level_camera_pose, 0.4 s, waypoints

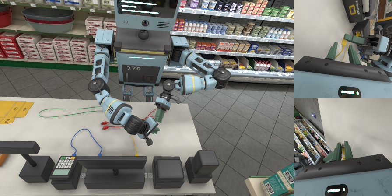R 120 725 513, 61 70 37, -58 72 -38, 11. L 131 700 571, -24 62 -74, -58 -71 -41, 34. Base. Camera 1665, 6 68 73, 100 -9 0
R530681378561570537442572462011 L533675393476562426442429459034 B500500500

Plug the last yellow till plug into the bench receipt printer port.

R530681378561569537442572462000 L528682385476562425441429461034
